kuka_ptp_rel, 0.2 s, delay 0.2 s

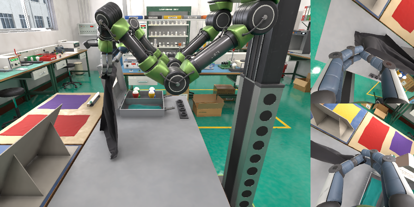R joints -10 40 100 39 -112 74, 714 -47 446, 67 12 -73, 47 -83 29, 0, tips 0 -4 140, 12 7 144, -12 8 145. L joints 6 46 95 44 -112 135, 677 205 448, 11 -4 -99, 42 -90 8, 0, tips 0 3 140, 12 -6 144, -12 -8 145. Torso joints 715. Base. Camera 456 1003 634, 1 -92 -39, -100 0 -1

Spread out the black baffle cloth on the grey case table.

R: PTP_REL {A1 1.19, A2 -5.60, A3 4.17, A4 3.76, A5 -0.26, A6 5.19}
L: PTP_REL {A1 -0.22, A2 -7.39, A3 6.92, A4 -0.12, A5 0.03, A6 -0.22}
